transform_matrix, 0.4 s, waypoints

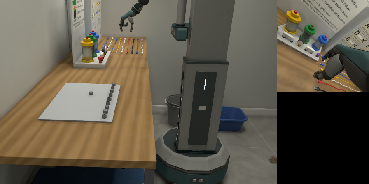R 172 511 200, 0 0 -100, 25 97 0, 32, tips 15 14 125, 15 79 126, 6 43 74. Base. Camera -1812 467 518, 93 -3 -37, -2 -100 3
matrix: -0.969 0.246 -0.002 0.172 0.246 0.969 0.003 0.511 0.003 0.002 -1.000 0.200; gripper: 0.032; thumb: 0.015 0.014 0.125; index: 0.015 0.079 0.126; middle: 0.006 0.043 0.074
base: 0.000 0.000 0.000

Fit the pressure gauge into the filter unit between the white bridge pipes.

matrix: -0.966 0.257 -0.001 0.178 0.257 0.966 0.003 0.507 0.002 0.002 -1.000 0.203; middle: 0.006 0.043 0.073
